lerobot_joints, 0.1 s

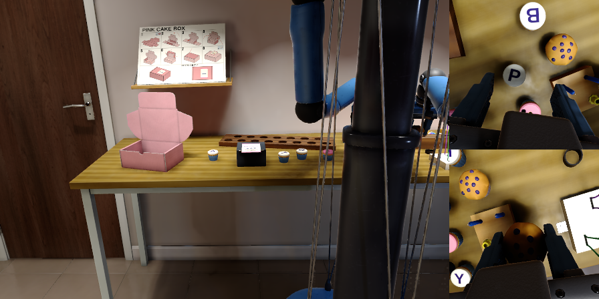R joints -7 -16 125 1 -89 -4, 403 -170 132, 33 7 -94, 20 -98 0, 51. L joints -33 -2 109 -6 -90 18, 435 13 119, 32 -8 -94, -24 -97 0, 76. Torso joints 789. Base. Camera -1010 71 493, 88 35 -31, 36 -93 -4
{"right_j1.pos": -7.2, "right_j2.pos": -15.6, "right_j3.pos": 124.6, "right_j4.pos": 1.4, "right_j5.pos": -89.1, "right_j6.pos": -3.9, "right_grip.pos": 54, "left_j1.pos": -33.2, "left_j2.pos": -1.8, "left_j3.pos": 109.5, "left_j4.pos": -6.3, "left_j5.pos": -89.5, "left_j6.pos": 18.3, "left_grip.pos": 81, "t1.pos": 788.8, "forward.pos": 0.0, "left.pos": 0.0, "turn_left.pos": 0.0}

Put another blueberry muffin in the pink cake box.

{"right_j1.pos": -5.8, "right_j2.pos": -20.8, "right_j3.pos": 128.8, "right_j4.pos": 2.4, "right_j5.pos": -88.2, "right_j6.pos": -6.6, "right_grip.pos": 54, "left_j1.pos": -37.4, "left_j2.pos": 3.5, "left_j3.pos": 103.0, "left_j4.pos": -7.5, "left_j5.pos": -87.7, "left_j6.pos": 21.6, "left_grip.pos": 81, "t1.pos": 788.8, "forward.pos": 0.1, "left.pos": 0.1, "turn_left.pos": 0.0}
